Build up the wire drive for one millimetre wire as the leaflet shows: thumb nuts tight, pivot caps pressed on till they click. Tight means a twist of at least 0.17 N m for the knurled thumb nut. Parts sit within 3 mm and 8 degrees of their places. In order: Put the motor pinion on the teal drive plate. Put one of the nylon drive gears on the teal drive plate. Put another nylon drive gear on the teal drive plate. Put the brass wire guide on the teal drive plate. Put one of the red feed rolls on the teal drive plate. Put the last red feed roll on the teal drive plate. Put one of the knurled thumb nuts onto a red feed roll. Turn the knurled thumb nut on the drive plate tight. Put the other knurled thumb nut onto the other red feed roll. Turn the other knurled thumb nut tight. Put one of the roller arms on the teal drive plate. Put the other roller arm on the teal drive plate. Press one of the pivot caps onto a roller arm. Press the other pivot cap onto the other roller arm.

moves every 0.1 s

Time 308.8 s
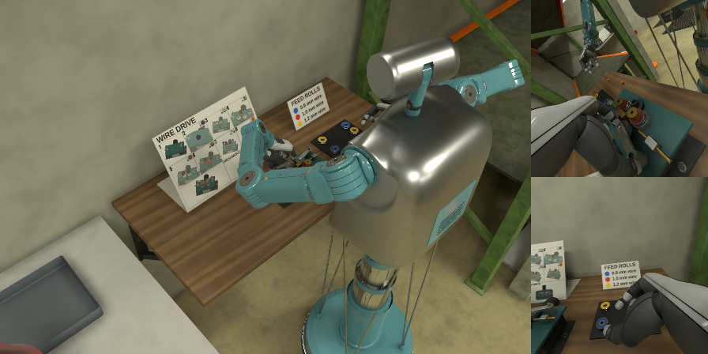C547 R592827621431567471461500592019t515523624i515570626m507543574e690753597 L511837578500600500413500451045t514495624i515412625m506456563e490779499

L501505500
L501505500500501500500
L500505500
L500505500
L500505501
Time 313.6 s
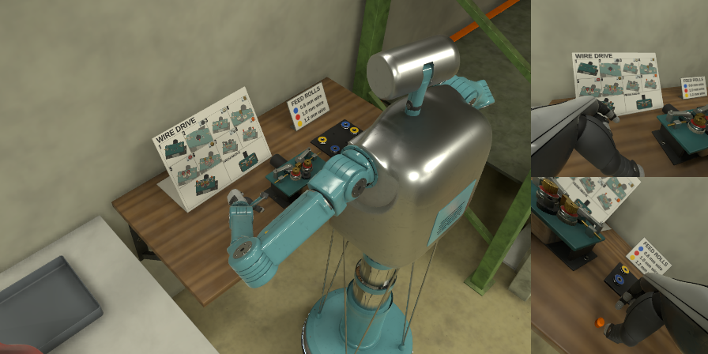C547 R590851604500600500433500574017t515524624i515569625m507543574e674776600 L484828527545574550574500433054t515500625i515406625m506457574e489761423

L492499480505484495500
L491499480505484496500
L489499478504486497500
L488499477503489498500
L490499482501493499500
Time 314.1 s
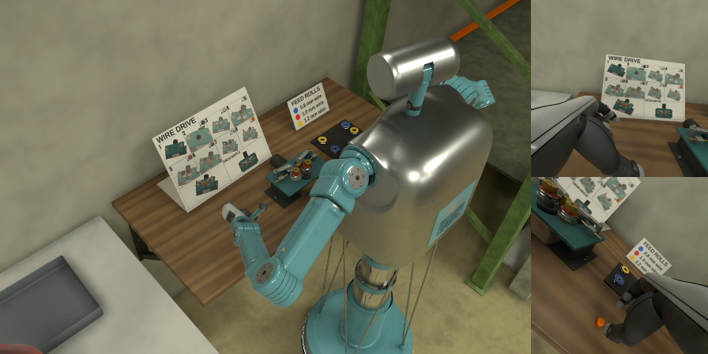C547 R590851604500600500433500574017t515524624i515569625m507543574e674776600 L478827516535567565588500453054t515500625i515406625m506457574e503764412

L495500491
L499500498500499500500
hold
hold
R499507499
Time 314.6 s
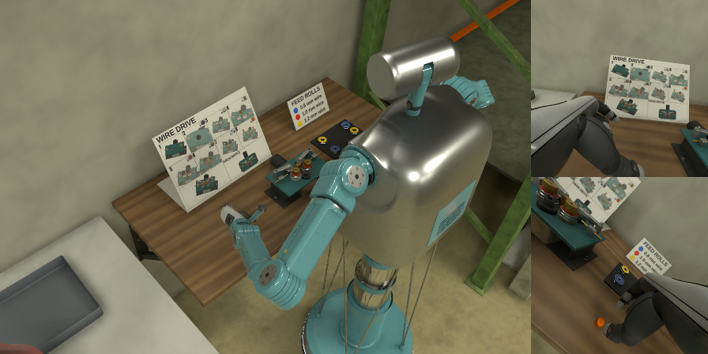C547 R590851604500600500433500574017t515524624i515569625m507543574e674776600 L478827515534567566589500454054t515500625i515406625m506457574e505764411

R499515499
R499521499
R499522499
R500519499
R500514499
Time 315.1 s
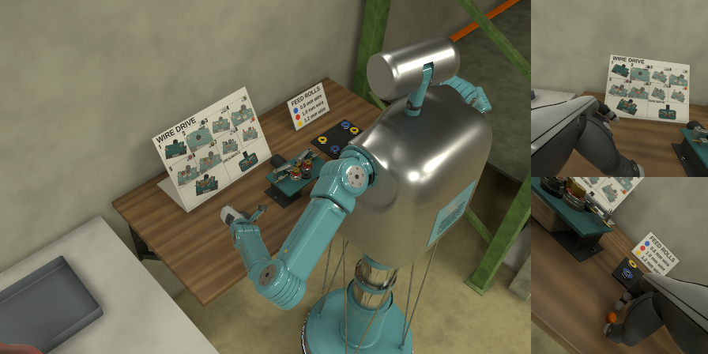C547 R590861603500600500433500574017t515524624i515569625m507543574e672781597 L478827515534567566589500454054t515500625i515406625m506457574e505764411

R500507500
hold
R500500500500501500500
R500500500
hold
Rt500504500i500497500
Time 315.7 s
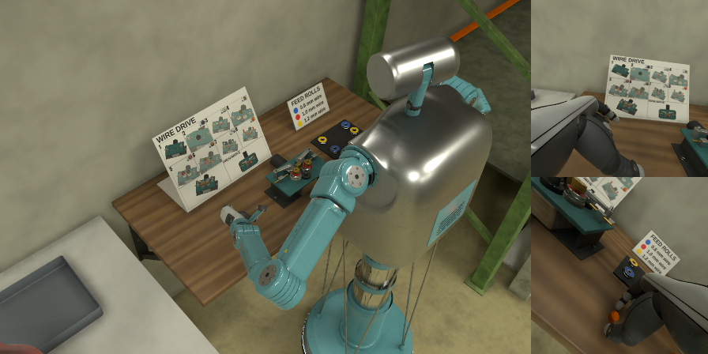C547 R590862603500600500434500575017t515524624i515569625m507543574e672782596 L478827515534567566589500454054t515500625i515406625m506457574e505764411

hold
Rt500504500i500497500
Rt500504500i500497500
Ri500497500
Rt500503500i500497500
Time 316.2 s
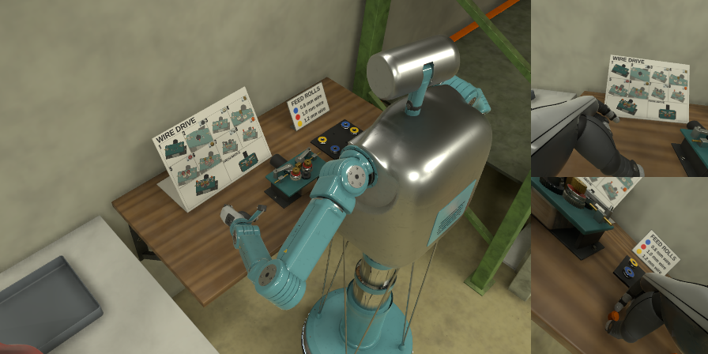C547 R590862603500600500434500575009t515530624i516565625m507543574e672782596 L478827515534567566589500454054t515500625i515406625m506457574e505764411

Rt500503500i500496500
Rt500503500
Rt500503500i500496500
Rt500504500i500496500
Rt500501500i500499500
Rt500505498i501495498m500500498
